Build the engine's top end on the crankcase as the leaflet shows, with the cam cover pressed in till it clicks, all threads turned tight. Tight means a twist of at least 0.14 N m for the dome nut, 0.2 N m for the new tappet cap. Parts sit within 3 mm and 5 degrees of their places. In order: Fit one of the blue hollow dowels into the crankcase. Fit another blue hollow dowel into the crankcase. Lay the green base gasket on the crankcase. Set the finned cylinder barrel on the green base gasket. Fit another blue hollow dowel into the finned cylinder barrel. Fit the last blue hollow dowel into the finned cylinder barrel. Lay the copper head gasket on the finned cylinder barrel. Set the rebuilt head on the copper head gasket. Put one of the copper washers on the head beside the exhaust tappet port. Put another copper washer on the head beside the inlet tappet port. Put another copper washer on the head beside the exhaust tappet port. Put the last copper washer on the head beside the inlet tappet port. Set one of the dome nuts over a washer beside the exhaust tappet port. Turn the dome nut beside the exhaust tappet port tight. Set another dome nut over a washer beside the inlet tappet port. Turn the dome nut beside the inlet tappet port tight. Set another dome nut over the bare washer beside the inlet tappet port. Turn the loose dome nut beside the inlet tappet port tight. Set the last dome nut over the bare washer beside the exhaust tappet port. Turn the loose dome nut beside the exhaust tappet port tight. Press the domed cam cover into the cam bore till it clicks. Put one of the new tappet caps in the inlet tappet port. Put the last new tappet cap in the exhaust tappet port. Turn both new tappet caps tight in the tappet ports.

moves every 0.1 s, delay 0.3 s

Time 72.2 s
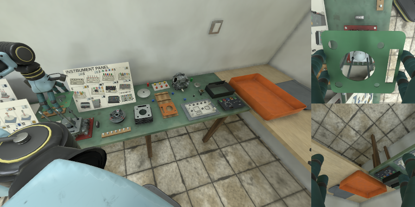C549 R617580266518594529415500553112t519434631i519566631m481566631r481434631e611547176 L385597344500600500524501403105t519561632i519439632m481439632r481561632e381544268 E531549

L491501498
L487502497
L484503496
L482504495
L481505495500499500500
L481505496
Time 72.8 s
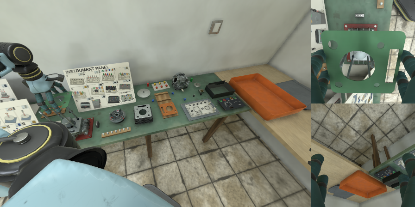C549 R617580266518594529415500553112t519434631i519566631m481566631r481434631e611547176 L382597344500600500524501403105t519561632i519439632m481439632r481561632e380544267 E531549

L482505496
L483505496
L486504497
L490503497
hold
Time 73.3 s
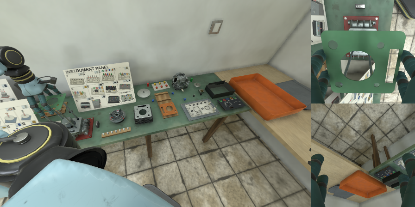C549 R617580266518594529415500553112t519434631i519566631m481566631r481434631e611547176 L374600342500600500525500403105t519561632i519439632m481439632r481561632e381545266 E531549

L498500499
hold
hold
hold
L501501499
